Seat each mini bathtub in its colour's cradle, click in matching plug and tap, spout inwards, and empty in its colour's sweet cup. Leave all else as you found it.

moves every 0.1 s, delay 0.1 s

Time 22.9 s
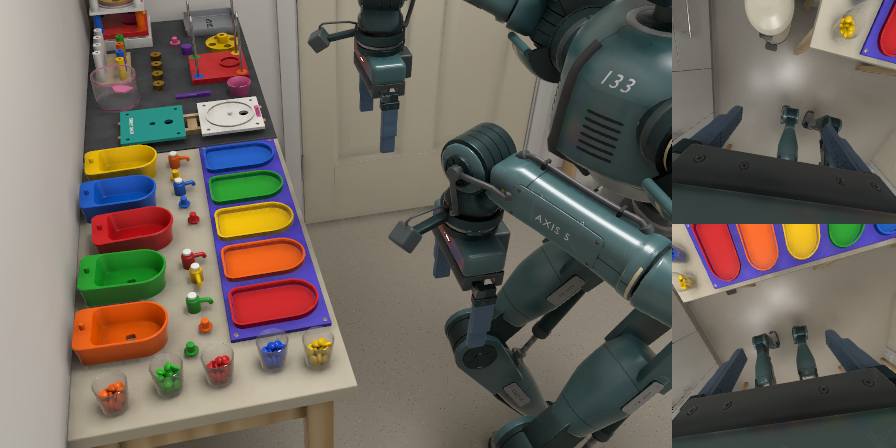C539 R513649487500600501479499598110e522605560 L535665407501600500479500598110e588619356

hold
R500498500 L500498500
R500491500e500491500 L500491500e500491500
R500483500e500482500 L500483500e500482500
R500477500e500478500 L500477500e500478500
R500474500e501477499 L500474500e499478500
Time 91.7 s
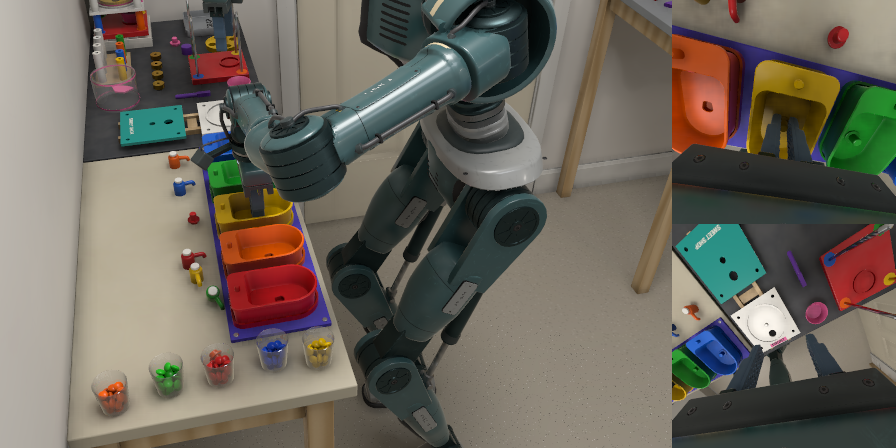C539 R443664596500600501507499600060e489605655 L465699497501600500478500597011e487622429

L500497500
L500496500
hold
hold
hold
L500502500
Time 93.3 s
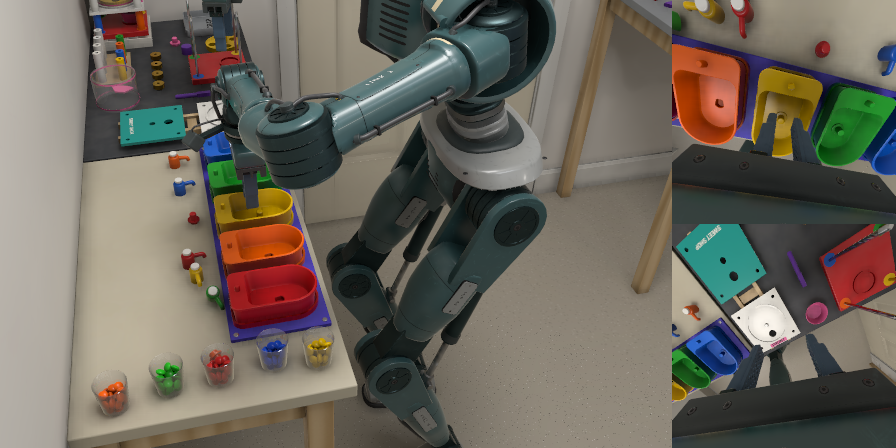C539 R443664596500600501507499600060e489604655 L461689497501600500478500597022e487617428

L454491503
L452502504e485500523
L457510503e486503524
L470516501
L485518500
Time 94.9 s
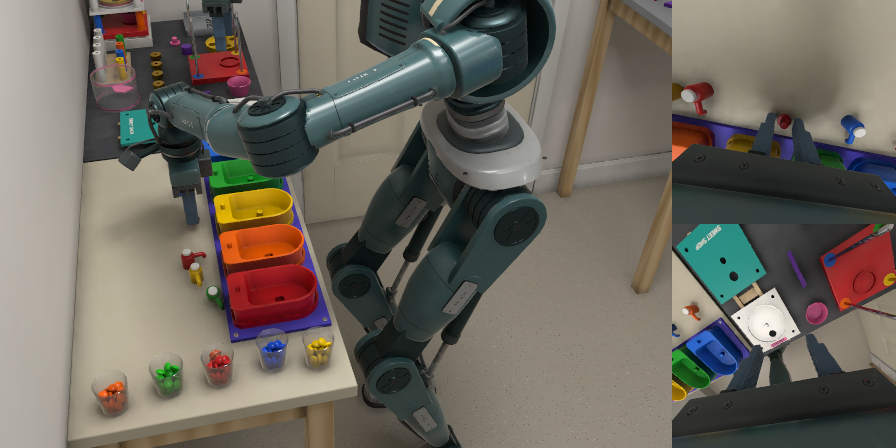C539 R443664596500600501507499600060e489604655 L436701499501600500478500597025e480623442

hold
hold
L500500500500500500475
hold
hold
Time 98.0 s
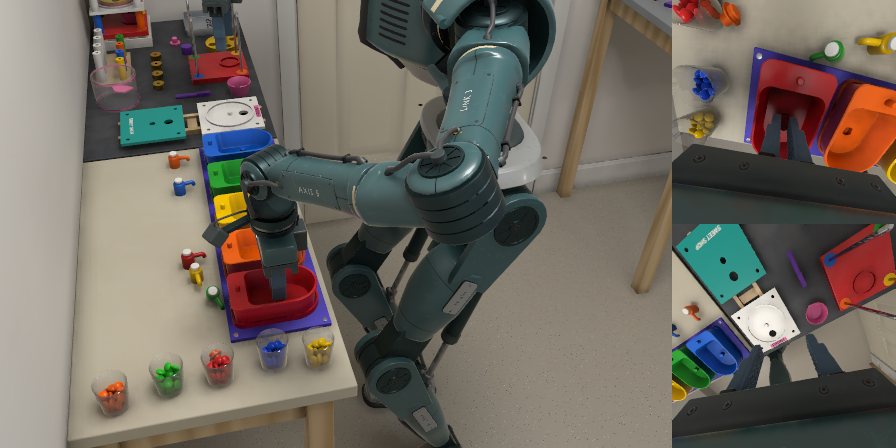C539 R443664596500600501507499600060e489604655 L477696447501600500478500597011e527614400

L500502500
L500502500
L500502500
L500504500
L500505500
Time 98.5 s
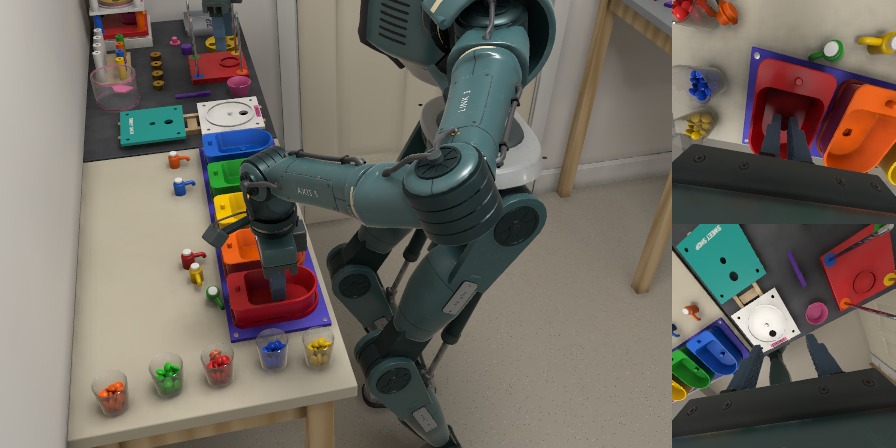C539 R443664596500600501507499600060e489604655 L477697447501600500478500597011e527614400

L500505500
L500505500
L500506500
L500509500
L500511500
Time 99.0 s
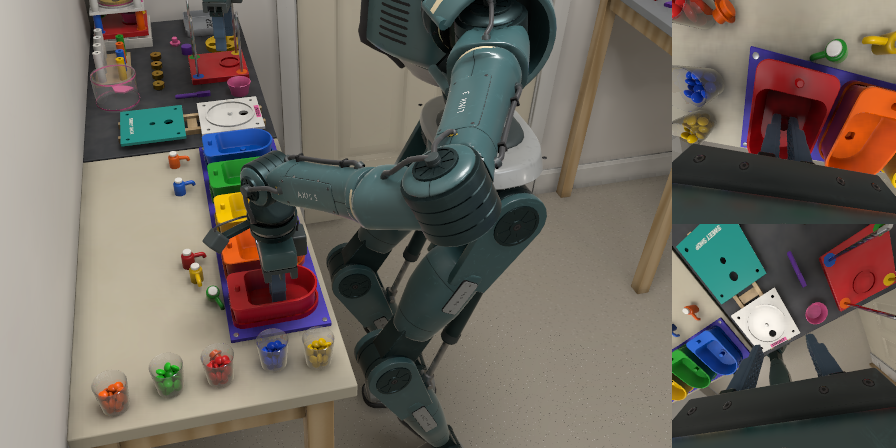C539 R443664596500600501507499600060e489604655 L477699447501600500478500597011e526615400

L500511500
L500512500
L500511500
L500507500
L500503500
L500499500
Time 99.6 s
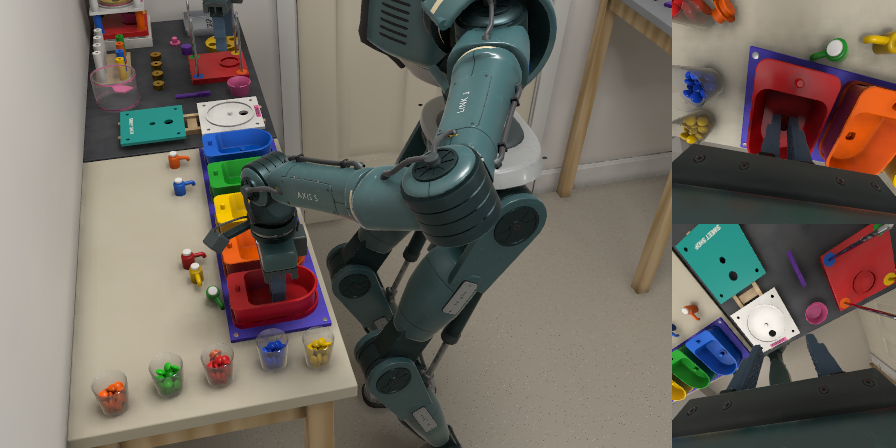C539 R443664596500600501507499600060e489604655 L477699447501600500478500597011e526615400

L500497500
L500497500
L500498500
hold
hold
L500502500
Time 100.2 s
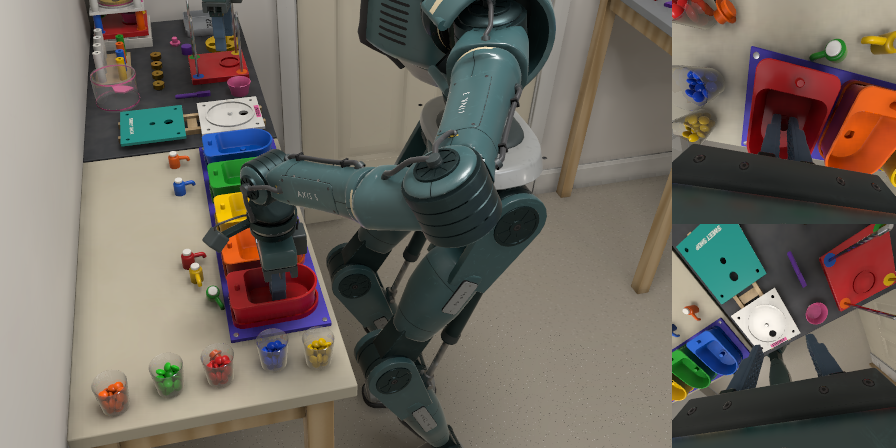C539 R443664596500600501507499600060e489604655 L477698447501600500478500597011e527615400

L500504500500500500511
hold
hold
L500501500
L500499500
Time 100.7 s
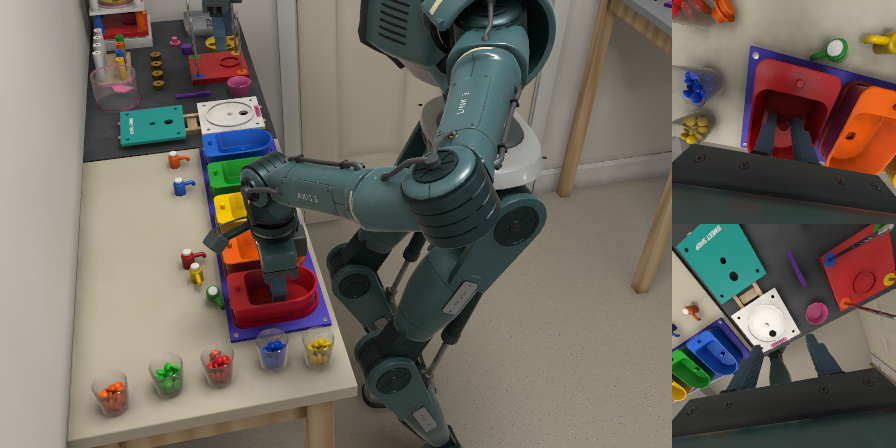C539 R443664596500600501507499600060e489604655 L477699447501600500478500597022e527615400

L500488500500501500500
L499478499500503500500
L495476495500508500500
L491481489500514498511
L488487486501517498500
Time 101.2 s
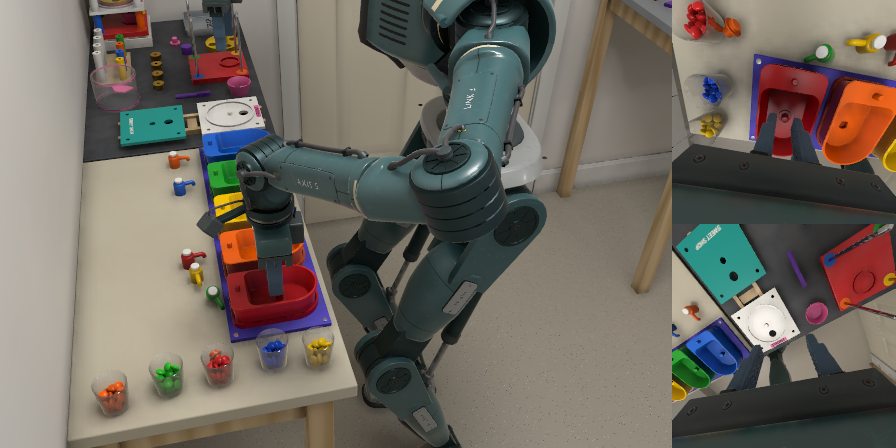C539 R443664596500600501507499600060e489604655 L475690445502600500490500599027e528612399

L486492485501517498500e495494501
L485495484500517498500e492495502
L486498484499517498500e492497502
L485499483499517498500e492498502
L485500483499517498500e490499503
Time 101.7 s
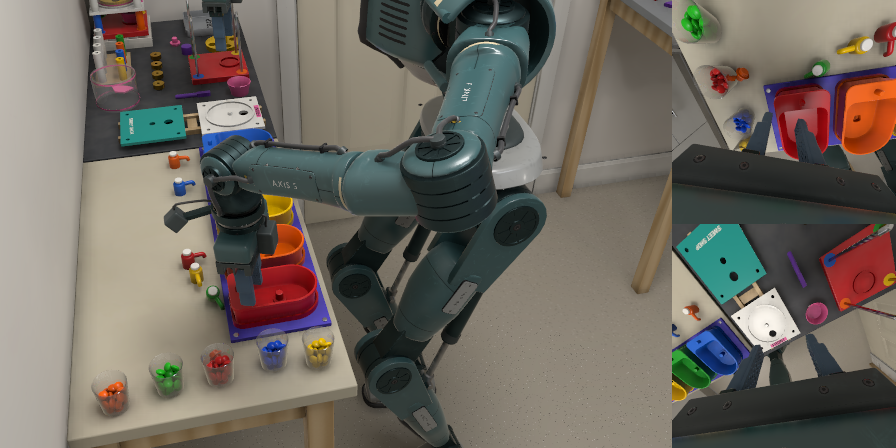C539 R443664596500600501507499600060e489604655 L468687437505600500518499598033e526610400

L485500483499518498500e490498503
L485501483499518498500
L485502483499517498500
L486503483499517498500
L486505484499517498500
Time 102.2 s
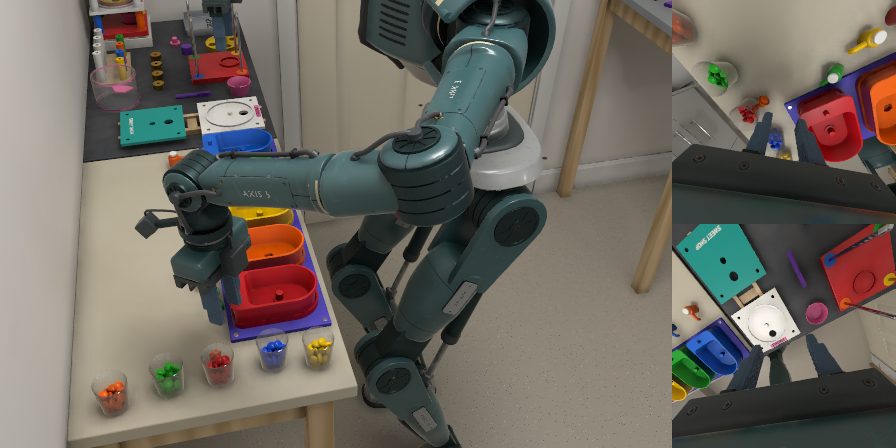C539 R443664596500600501507499600060e489605655 L459688428509600496549499587033e520610402

L487507486499516499500
L491509490499513499500
L495510493499509499500
L498507496
L499502499
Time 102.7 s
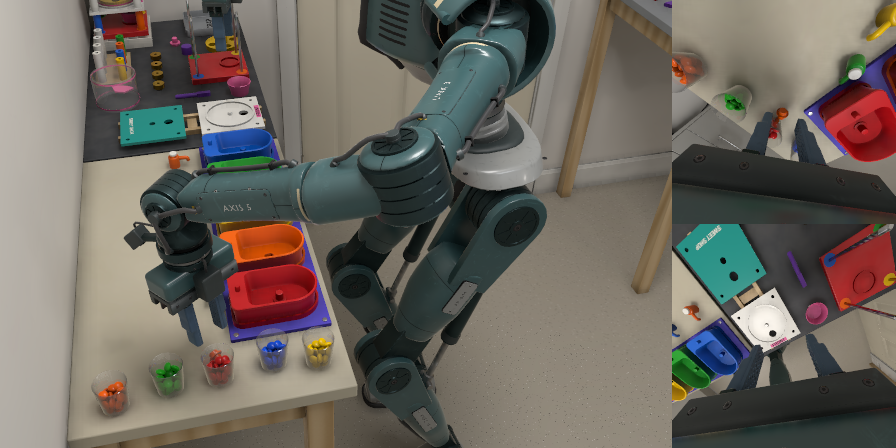C539 R443664596500600501507499600060e489605655 L454692422510599493568498573033e515611404

hold
hold
L500505500
L500510499499499501500
L501513499
L502513499
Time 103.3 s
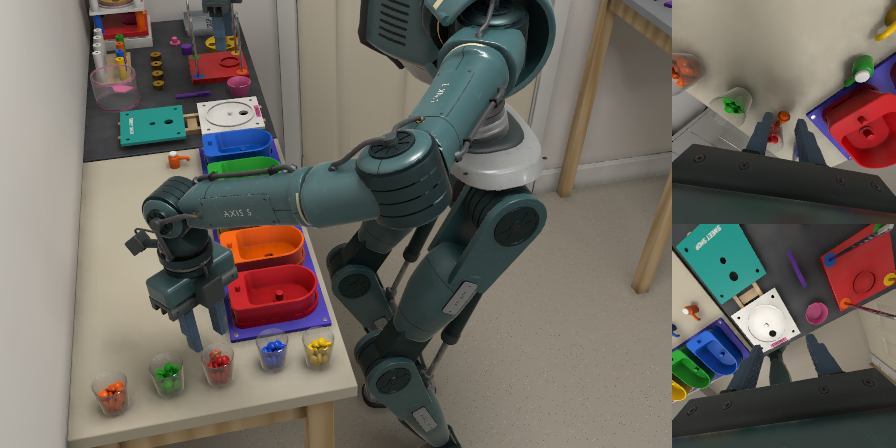C539 R443664596500600501507499600060e489605655 L454695422509599492567500574033e515613404

L502513499
L501512499
L501511500
L501509500
L501508499
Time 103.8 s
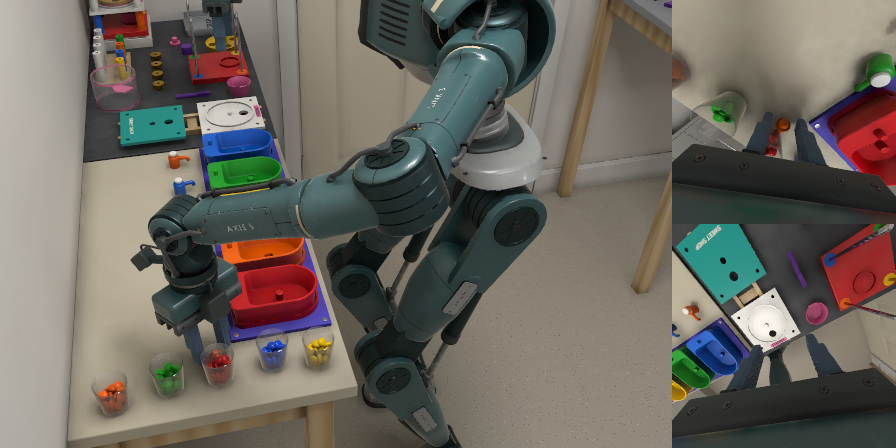C539 R443664596500600501507499600060e489605655 L455702422509599492568500574033e514615405

L500506499
L500503500
L500501500
L500501500500500500467
hold
hold
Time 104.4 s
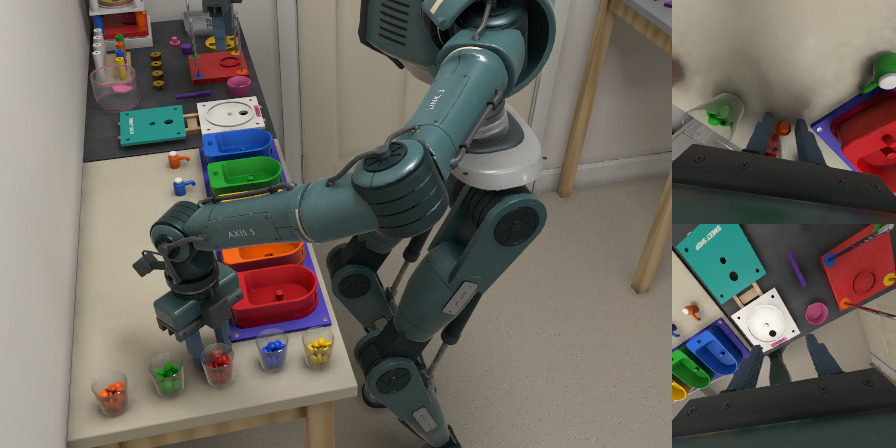C539 R443664596500600501507499600060e489605655 L455704422510599492567500574030e514616405

hold
hold
hold
L499500500
L495495503499501499500
L491490506497503497500e485494507
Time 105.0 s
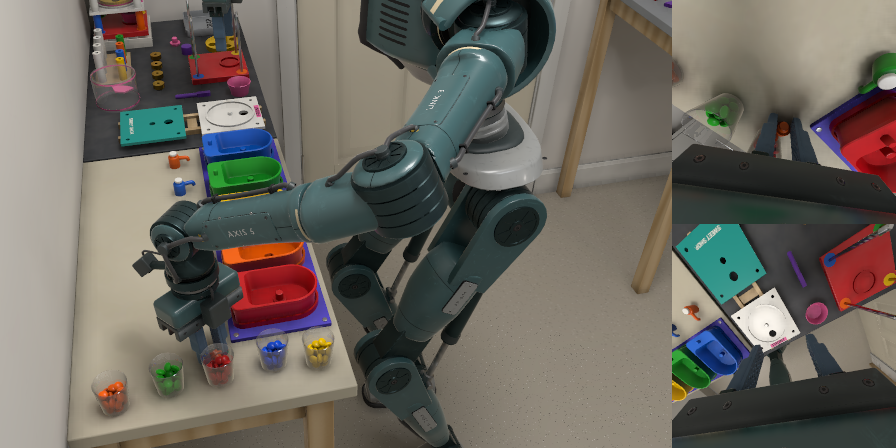C539 R443664596500600501507499600060e489605655 L455703422510599492568500574019e514616405

L488491508494506493500e474495514
L486497508490508490500e466499521
L485500508488510489500
L485499507488510490500
L485498507488510490500
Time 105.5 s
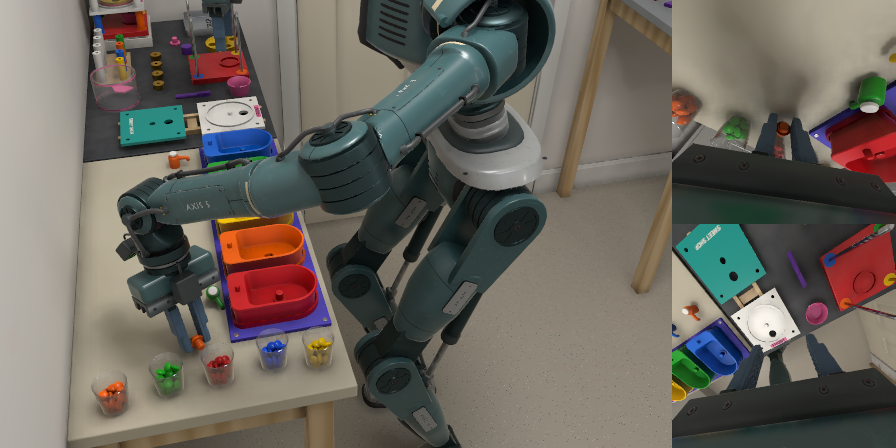C539 R443664596500600501507499600060e489604655 L447701426523593472578499562019e496616417

L485498507488510491500
L484498507487511491500
L484498507486510491500
L484499507486510492500
L483499507486510493500
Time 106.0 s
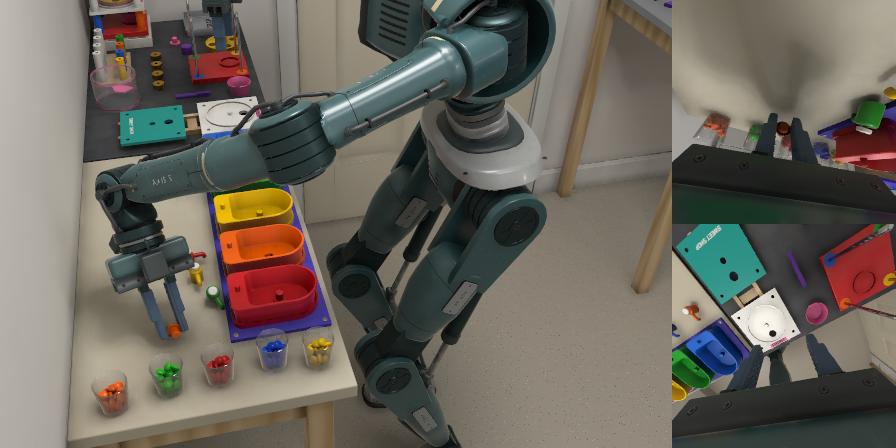C539 R443664596500600501507499600060e489604655 L439700430530580448588499548019e485618432

L484499506487510494500
L485500506487510494500
L487500505489508496500
L489501505490506497500
L491502503492506497500
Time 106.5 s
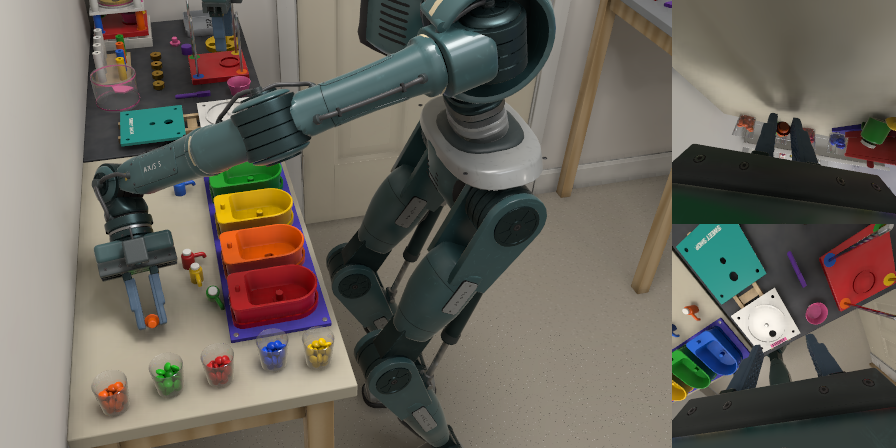C539 R443664596500600501507499600060e489604655 L431700433526561425595499532019e476626453

L493504503494505497500
L494504502494504499500
L496505502495503499500
L498505501
L500505500499501500500
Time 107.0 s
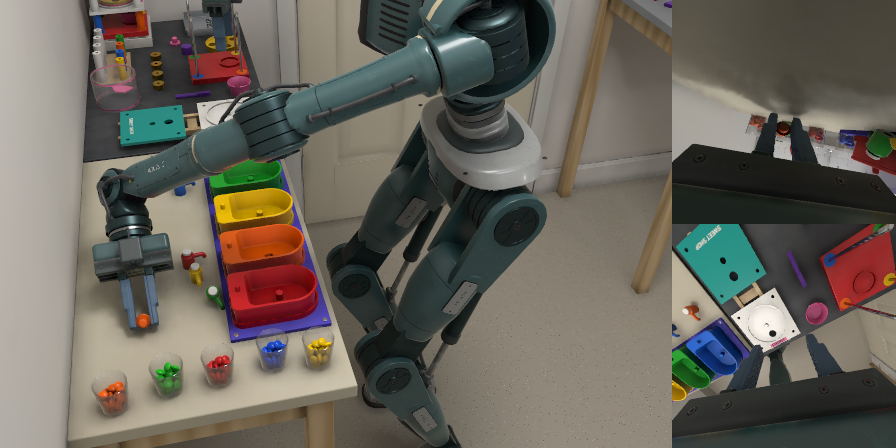C539 R443664596500600501507499600060e489604655 L428702434522552418597499526019e476632462

L500503500
hold
hold
L500502500
L500501500501500500511
L500500500
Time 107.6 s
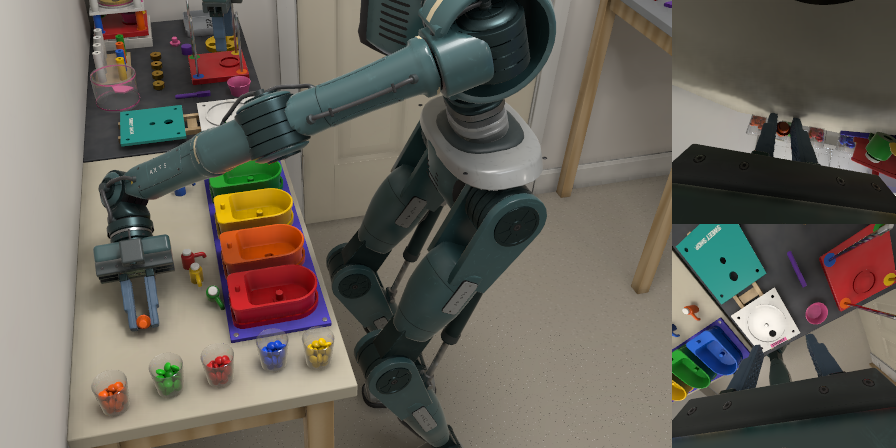C539 R443664596500600501507499600060e489604655 L428702434522552417597499525020e476632462

hold
hold
L500500499501500500500
L500495498504500501500
L500491497508500502500
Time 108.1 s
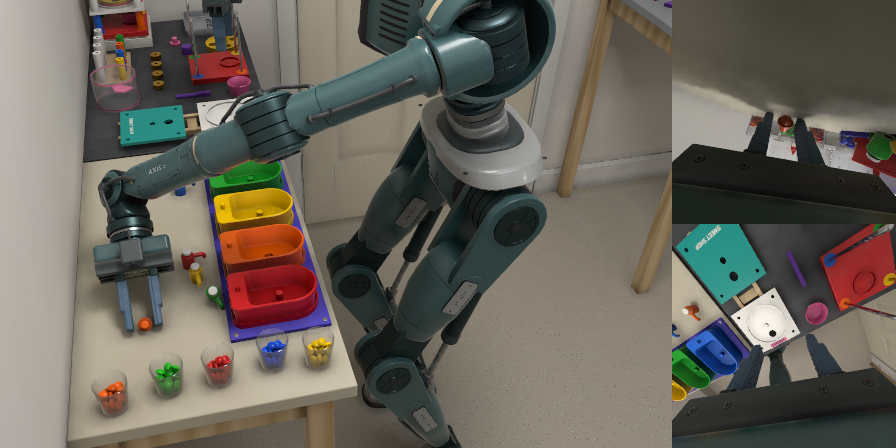C539 R443664596500600501507499600060e489604655 L428702434522553418597498525030e476632461

L501490497513500504500e501473467
L501493498516500505500e504473466
L501493498517500505500
L501494498518499505500
L500495498518499505500
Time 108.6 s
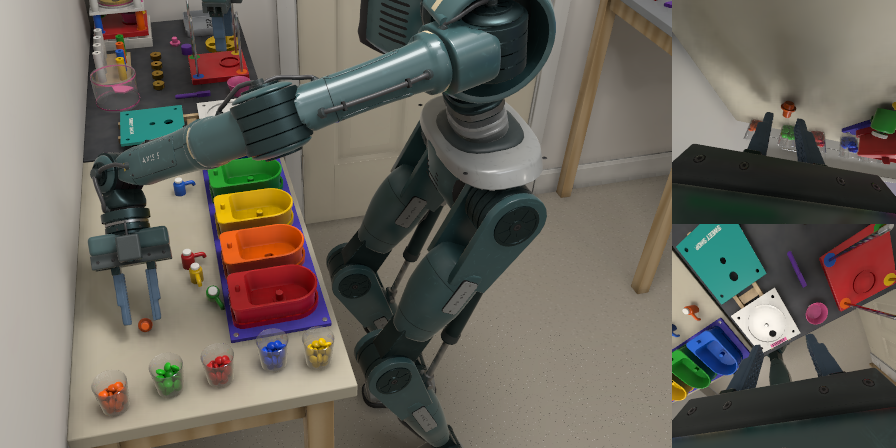C539 R443664596500600501507499600060e489604655 L429697433517576438597499525030e479617441

L500496498518500505500
L500497498518500505500
L501497498518500505500
L500497498518500505500
L500498498518500505500
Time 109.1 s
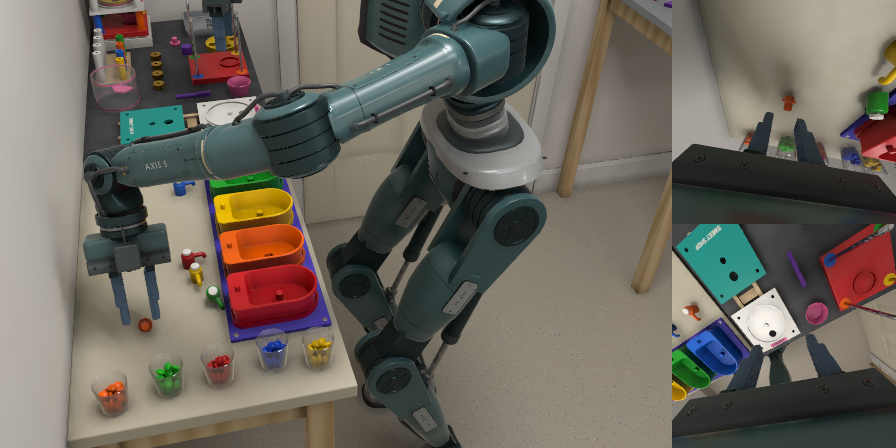C539 R443664596501600501507499600060e489604655 L429695432510593464597499525030e486614428

L501499498518500505500
L501499498518500505500
L500500499518500505500e518502484
L500500499518500505500
L500500498518500505500
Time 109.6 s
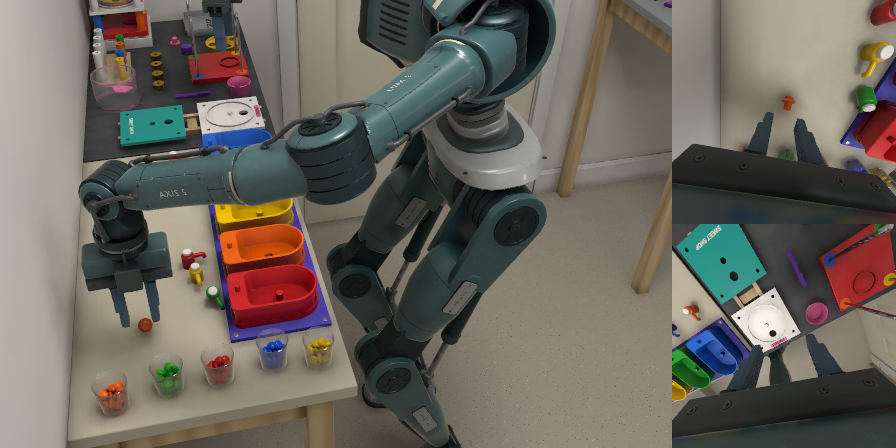C539 R443664596500600501507499600060e489604655 L429694431500600501597499525030e498615416

L501500498518500505500
L501500498518500506500
L501501498518500506495
L501501497518500505500
L500501498518500505500
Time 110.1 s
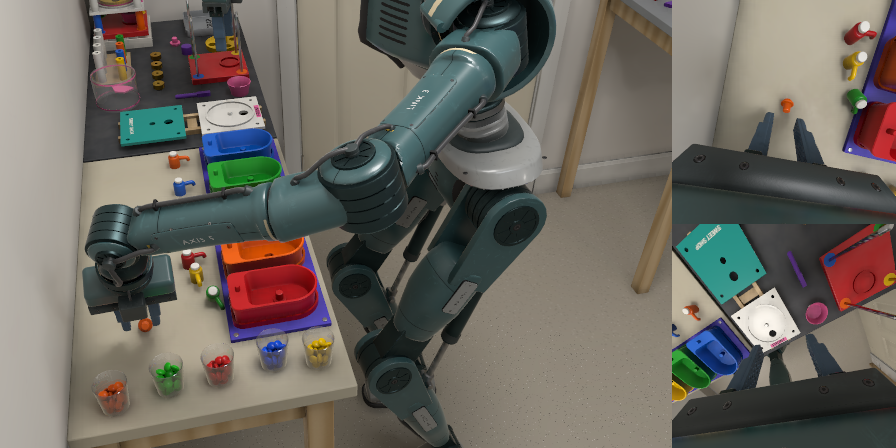C539 R443664596500600501507499600060e489604655 L429695430492595531597500525025e505620411

L500501498518500505500
L501501498518500505500
L501501498517500505500
L500502499516500505500
L500501499513500504500
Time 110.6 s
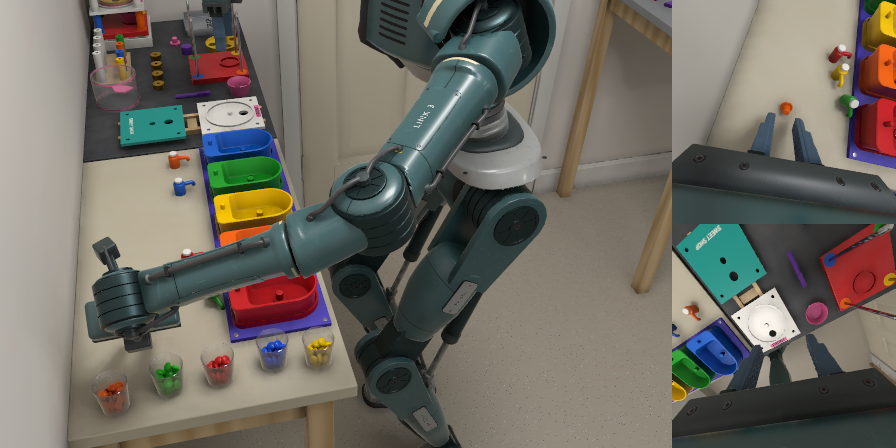C539 R443664596500600501507499600060e489604655 L429695429484579560597500526025e508628412

L501501499510500503500
hold
hold
hold
hold
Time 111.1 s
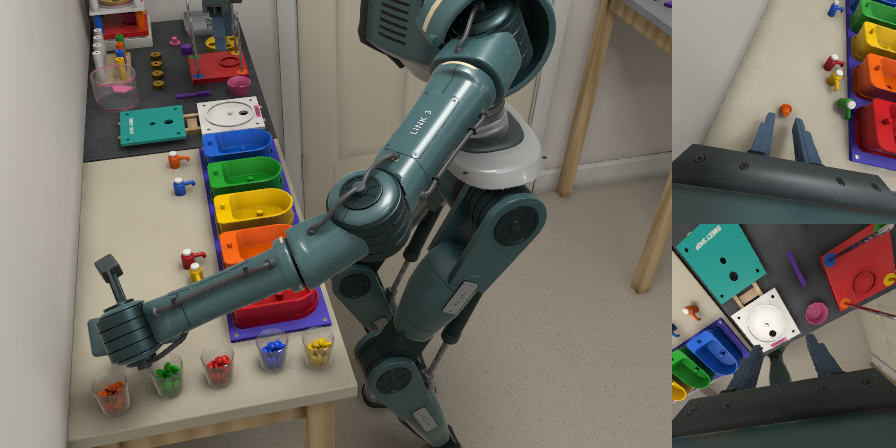C539 R443664596500600501507499600060e489604655 L430695428481570569597500526025e507632414

L500502503496499498500e502493496
L500504506491498496500
L499505507489497495500
L499506507490497496500
L499507507494498498500
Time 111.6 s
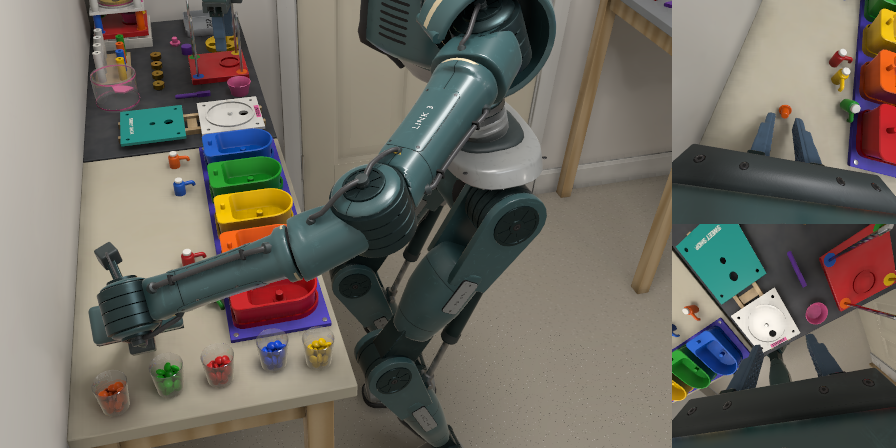C539 R443664596500600501507499600060e489604655 L429697431483579559596499529025e508629412

L499507506
L499506505
L499506504
L499505503
L499503502
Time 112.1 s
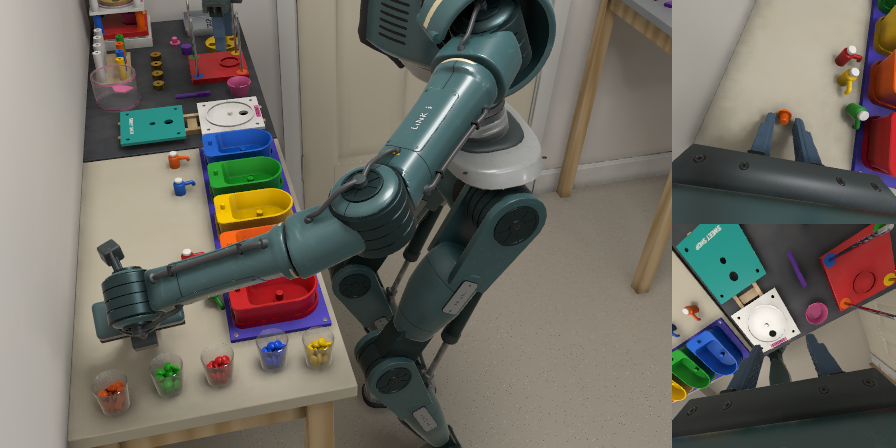C539 R443664596500600501507499600060e489604655 L429701434483581556595499530025e507629412

L499502501
hold
hold
L500500500500500499475
hold
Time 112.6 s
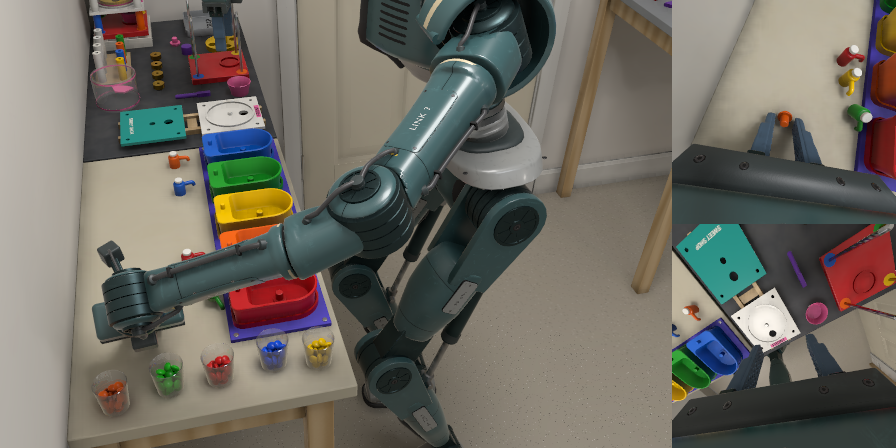C539 R443664596500600501507499600060e489604655 L429701434484581556595498530023e507630413

hold
hold
hold
hold
L500498500
L501488500499499500500
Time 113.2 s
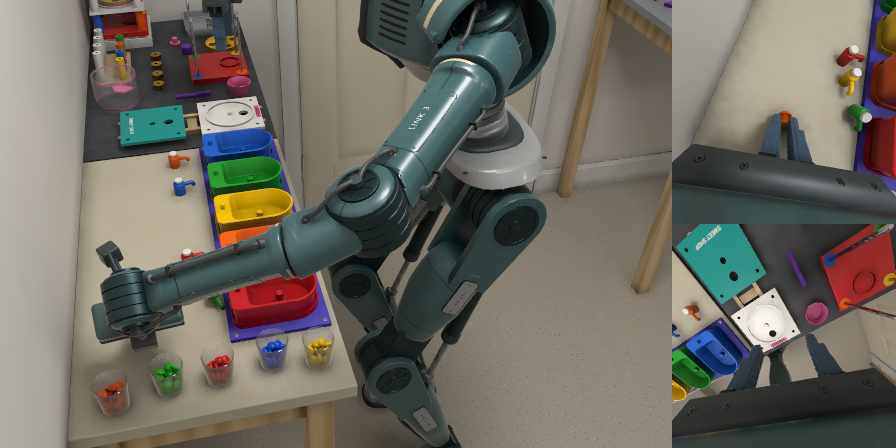C539 R443664596500600501507499600060e489604655 L429701434484582556595498530010e507630413

L501476501497496499500
L505472504494492498500
L509475508491489496500e518473484
L512481511490487495500e515475487
L514486513491486494500
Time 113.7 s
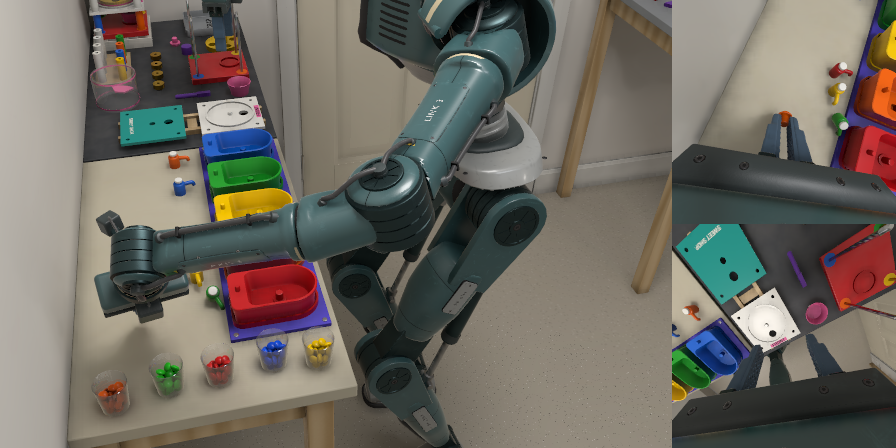C539 R443664596501600501507499600060e489604655 L431691436481587546591499541010e513621407

L515491514491486494500
L516493515491485493500
L517496516491485492500
L518497516492485492500
L518499516492486492500
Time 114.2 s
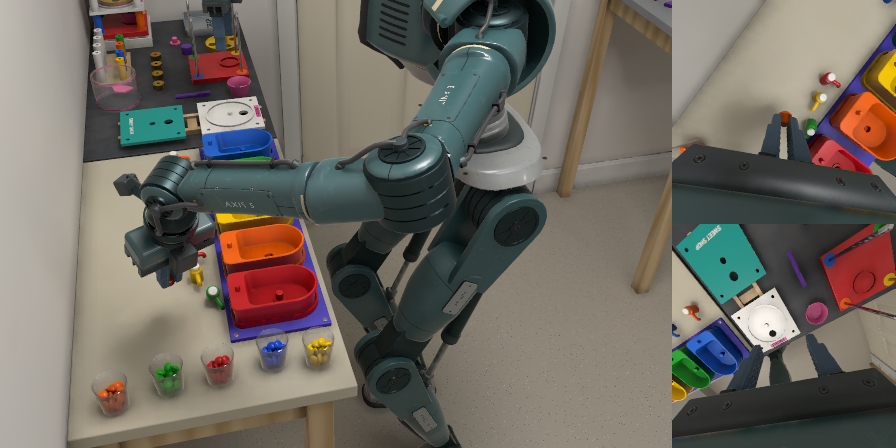C539 R443664596500600501507499600060e489604655 L440685445482596523576499565010e516612404

L518499516492486492500
L519500516493486491500
L519500517494485491500
L519501517494485490500e484493508
L519501517494486490500e482494510
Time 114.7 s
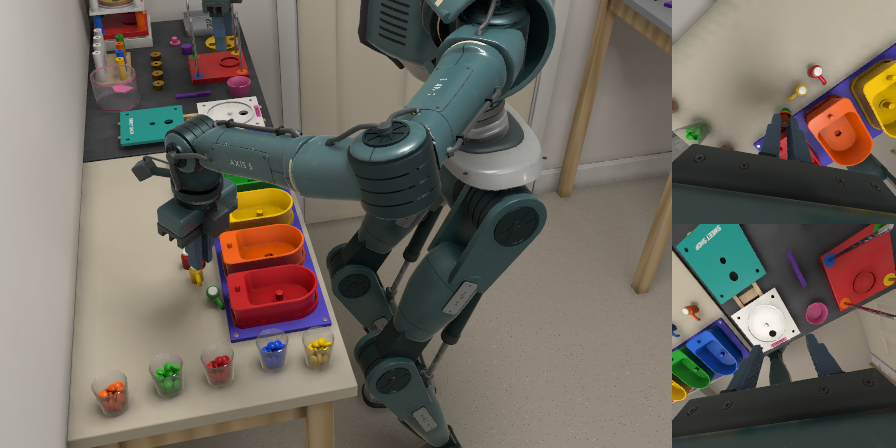C539 R443664596500600501507499600060e489604655 L449685452492599507558499582010e512610406

L520501518495486490500
L520502518496486490500
L520503518496486489500
L520503518496486489500
L520504518497485488500
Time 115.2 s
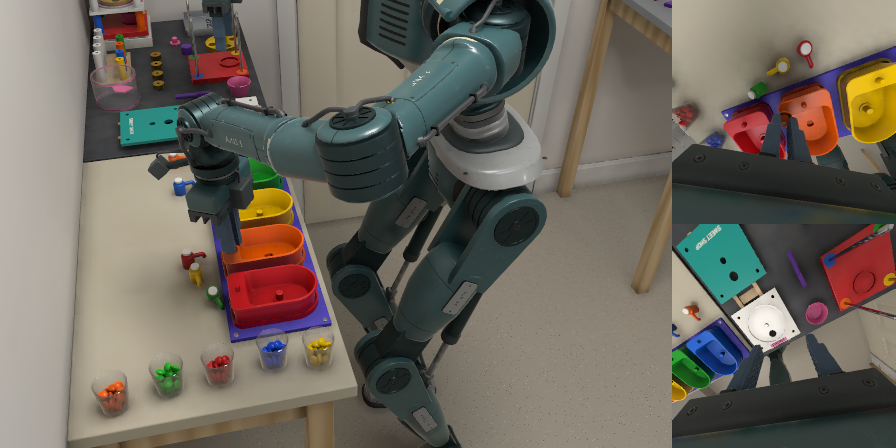C539 R443664596500600501507499600060e489604655 L460685462511599497534499594010e503609411

L520506518498485488500
L518510517499486489500
L516514516499488490500
L511517511499491493500
L505518505500494496500
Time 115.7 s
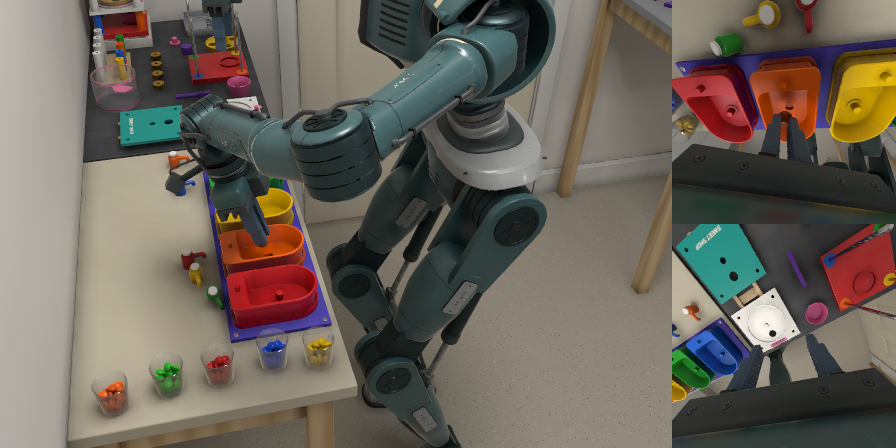C539 R443664596500600501507499600060e489604655 L471691472533594498506500600010e496615417

L502511502
L501504500
hold
hold
L499502499
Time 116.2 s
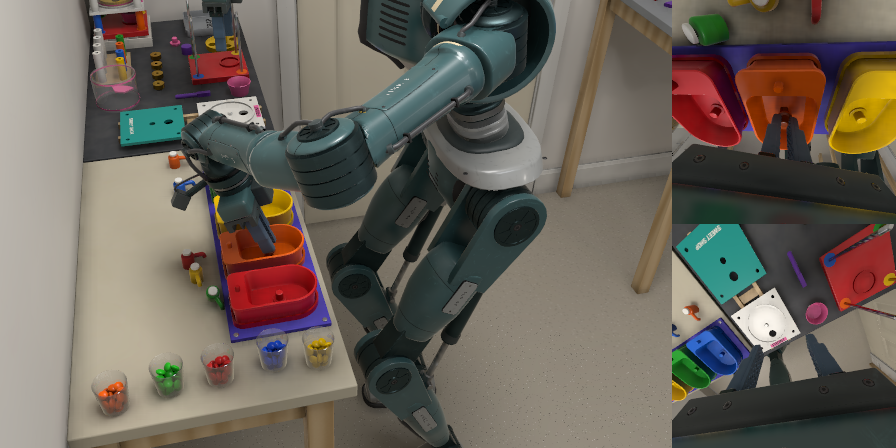C539 R443664596500600501507499600060e489604655 L472695472535594500503499600010e496617418

L498503499500501500500
L498504499
L499503499
L500504500
L500504500e499499501
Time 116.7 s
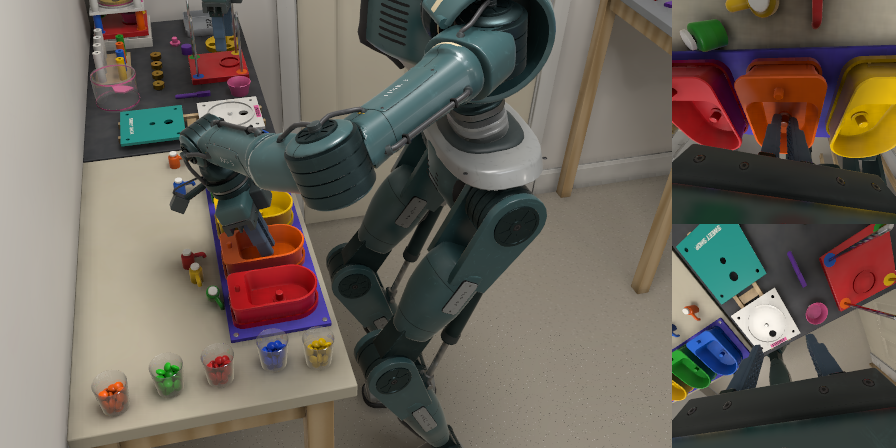C539 R443664596500600501507499600060e489604655 L472696472535594499504499600010e496617418

L500505500e499500501
Le500501500
hold
hold
hold
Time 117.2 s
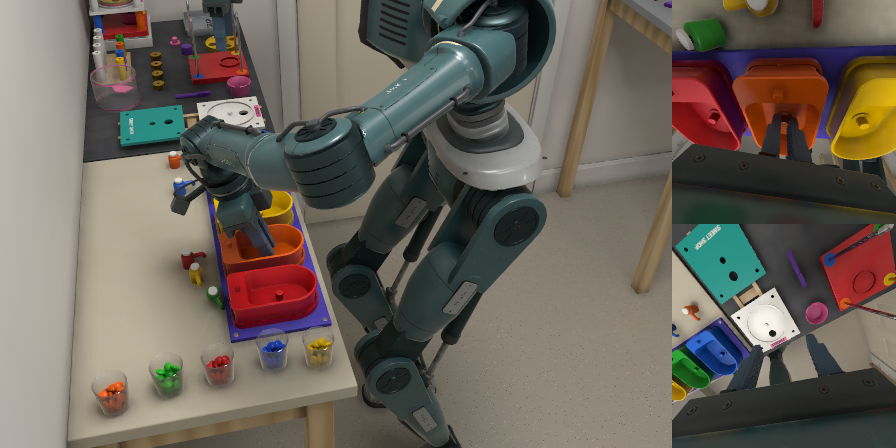C539 R443664596501600501507499600060e489604655 L472697472536593499504499600010e495617418

hold
L500503500
L500505500
L500508500
L500511500
L499512500
L499514500
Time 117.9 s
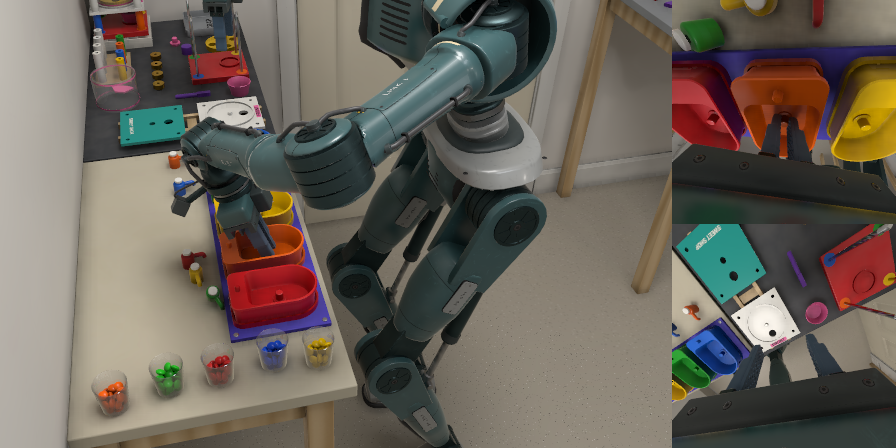C539 R443664596500600501507499600060e489604655 L472698472536593499504500600010e495618419

hold
hold
L500508500
L500503500
L500500500
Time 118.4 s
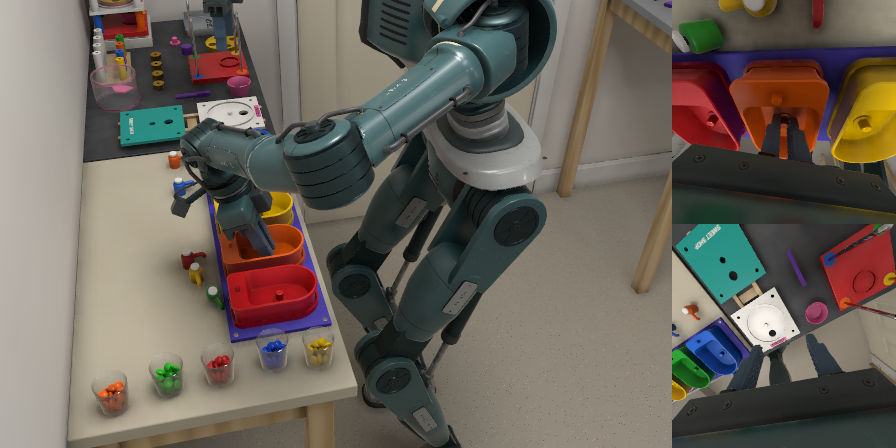C539 R443664596500600501507499600060e489604655 L472698472536593499504500600011e495618419

L500498500
L499497500
hold
hold
hold
L499501500
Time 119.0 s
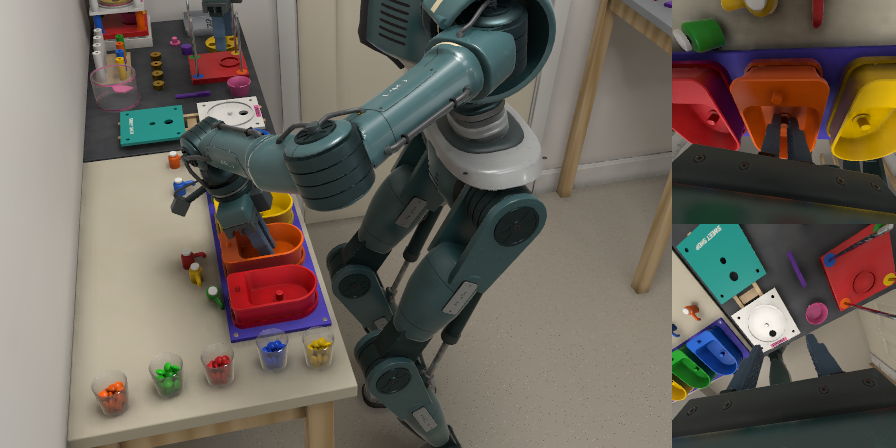C539 R443664596500600501507499600060e489604655 L472698472536593499504499600011e495618418

L499502500500500501511
L499502500
hold
hold
L501498500
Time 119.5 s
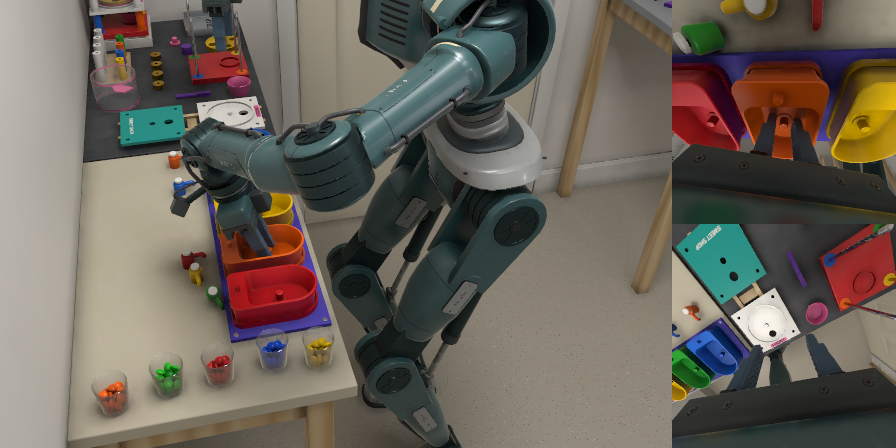C539 R443664596500600501507499600060e489604655 L471698472535594499504499600022e495618418

L500487499
L498475498502499502500
L493470492507498506500e519484482
L489473484512498510503e529484476
L484481478514497512500
